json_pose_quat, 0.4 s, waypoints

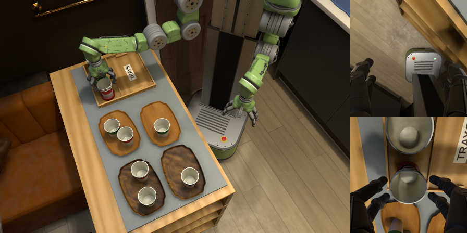R 436 -499 905, 0 0 -100, -81 59 0, 77, tips 18 -47 147, 18 46 146, -18 46 147, -18 -47 147. L 337 193 896, 0 0 -100, 0 -100 0, 126, tips 18 74 147, 18 -74 147, -18 -74 147, -18 74 147. Base. Camera 1089 238 2048, -46 -24 -85, -42 91 -2
{"right": {"position": [0.436, -0.499, 0.905], "rotation": [0.003, -0.453, 0.892, 0.000], "gripper": 0.077, "thumb": [0.018, -0.047, 0.147], "index": [0.018, 0.046, 0.146], "middle": [-0.018, 0.046, 0.147], "ring": [-0.018, -0.047, 0.147]}, "left": {"position": [0.337, 0.193, 0.896], "rotation": [0.001, 1.000, 0.000, 0.000], "gripper": 0.126, "thumb": [0.018, 0.074, 0.147], "index": [0.018, -0.074, 0.147], "middle": [-0.018, -0.074, 0.147], "ring": [-0.018, 0.074, 0.147]}, "base": [0.000, 0.000, 0.000]}

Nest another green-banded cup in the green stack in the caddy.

{"right": {"position": [0.449, -0.489, 0.926], "rotation": [0.003, -0.462, 0.887, 0.002], "gripper": 0.081, "thumb": [0.018, -0.049, 0.147], "index": [0.018, 0.048, 0.146], "middle": [-0.018, 0.048, 0.147], "ring": [-0.018, -0.049, 0.147]}}
